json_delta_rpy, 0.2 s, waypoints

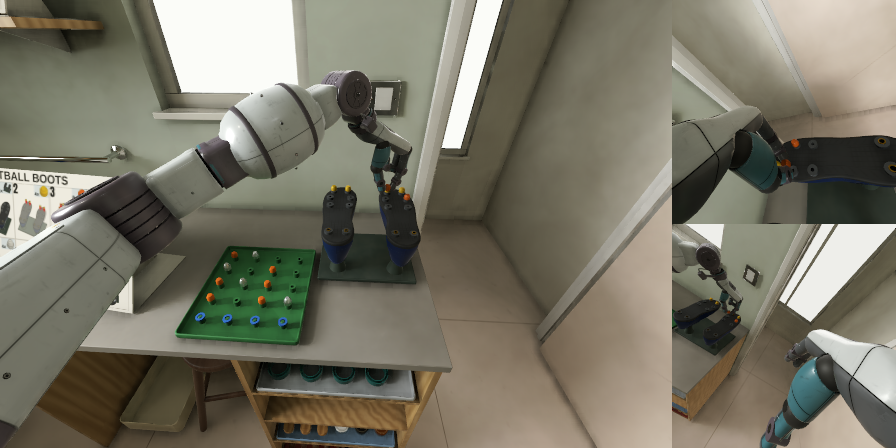R 469 -434 469, 0 0 -100, 100 0 0, 119, tips 21 -14 152, 30 130 154, 6 130 155. L 860 -97 196, 0 -1 -100, -48 88 -1, 1, tips 21 -43 153, 24 -73 155, 9 -56 79. Base. Head 3 36. Camera 244 4 513, 81 4 -59, 5 -100 0

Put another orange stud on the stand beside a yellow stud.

{"right": {"position": {"x": -0.1, "y": 0.8, "z": 0.3}, "thumb": {"thumb_x": 0.0, "thumb_y": 0.1, "thumb_z": 0.0}, "index": {"index_x": 0.0, "index_y": -0.1, "index_z": 0.0}}, "left": {"position": {"x": 0.9, "y": 0.5, "z": -15.3}, "rotation": {"roll": -0.3, "pitch": -0.5, "yaw": 0.1}, "grip": 0.00, "thumb": {"thumb_x": 3.4, "thumb_y": -17.0, "thumb_z": -5.1}, "index": {"index_x": 2.7, "index_y": 16.9, "index_z": -5.8}, "middle": {"middle_x": -0.2, "middle_y": 0.8, "middle_z": 0.6}}, "base": {"forward": 0.0, "left": 0.1, "turn_left": 0.0}}
